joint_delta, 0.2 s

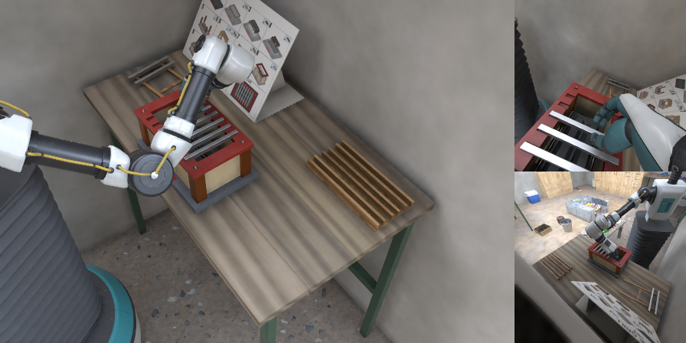R joints 38 47 88 90 -110 -36, 460 -374 161, -24 16 -96, 49 87 2, 18, tips 15 30 125, 24 63 126, 7 63 126, -10 40 66, -22 39 59. Torso joints 311. Base. Camera -384 -939 1071, 60 27 -76, 41 -91 0

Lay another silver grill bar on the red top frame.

R521468534461521491501t500499500i500501500m500501500r500500499l500500500 B500500500
